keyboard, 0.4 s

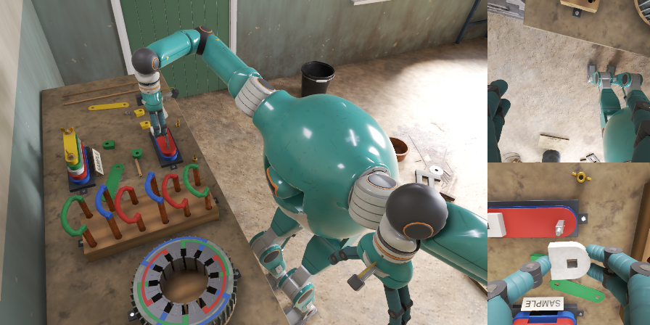R -259 686 851, 0 100 -1, 44 -1 -90, 36, tips 0 -27 145, 12 26 147, -12 26 146. L 235 574 265, 0 100 0, -56 0 83, 126, tips 0 75 145, 12 -74 147, -12 -74 147. Base. Camera 846, 2 70 71, 100 -3 0

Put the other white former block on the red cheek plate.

R> f1 w5 e1 x15
